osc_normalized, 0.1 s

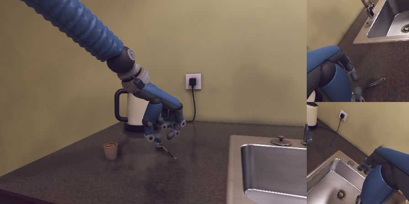R 693 -485 296, 0 0 -100, 100 0 0, 154, tips 26 -17 196, 37 167 199, 7 168 200, -22 168 194. L 911 -50 43, 11 9 -99, -72 70 -2, 8, tips 30 -51 176, 32 -99 178, 11 -70 120, -19 -64 107. Camera 232 -199 279, 96 25 -14, 25 -97 -4

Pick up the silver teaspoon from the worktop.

[0.000, 0.000, 0.000, 0.000, 0.000, 0.000, -1.00, 0.000, 0.000, 0.000, 0.000, 0.000, 0.000, 0.000, 0.000, 0.000, 0.000, 0.000, 0.000, 0.000, -0.006, -0.037, 0.000, 0.000, 0.000, 0.90, 0.000, 0.000, 0.000, 0.000, 0.000, 0.000, 0.000, 0.000, 0.000, 0.000, 0.000, 0.000]
